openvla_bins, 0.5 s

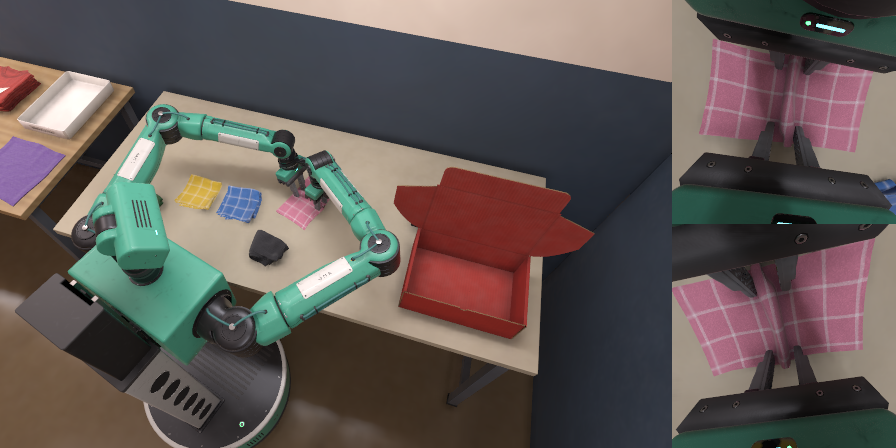R -53 -73 1456, -2 54 84, 60 -67 44, 28. L -130 -121 1484, 20 65 73, -60 67 -44, 28. Base. Camera 2019, 1 -54 -84

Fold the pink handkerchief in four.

125 132 126 128 128 128 43 125 131 126 127 129 127 43 128 128 128
